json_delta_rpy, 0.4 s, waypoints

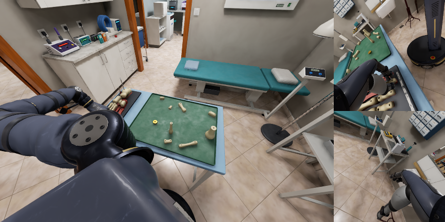R 383 -492 285, 0 0 -100, 99 -17 0, 96, tips 15 -12 123, 21 106 124, 4 106 125, -13 107 122, -28 104 102. L 67 610 41, -2 -1 -100, -59 81 0, 8, tips 15 -34 125, 24 -57 127, 7 -57 125, -10 -40 60, -21 -40 55. Base. Head 51 48. Camera 100 61 590, 43 52 -74, 77 -63 0

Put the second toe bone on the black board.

{"right": {"position": {"x": 0.0, "y": 0.0, "z": -0.1}, "rotation": {"roll": -0.1, "pitch": 0.0, "yaw": 1.0}, "thumb": {"thumb_x": 0.0, "thumb_y": 0.1, "thumb_z": 0.0}}, "left": {"position": {"x": -0.1, "y": -0.6, "z": -4.3}, "grip": 0.06, "thumb": {"thumb_x": 0.0, "thumb_y": 1.0, "thumb_z": 0.0}, "index": {"index_x": 0.0, "index_y": 1.0, "index_z": 0.0}, "middle": {"middle_x": 0.0, "middle_y": 1.0, "middle_z": 0.0}, "ring": {"ring_x": -0.3, "ring_y": 0.0, "ring_z": -0.9}, "little": {"little_x": 0.0, "little_y": 0.0, "little_z": 1.0}}, "base": {"forward": 0.0, "left": 0.0, "turn_left": 0.1}, "head": {"pan": -1.0, "tilt": 0.0}}
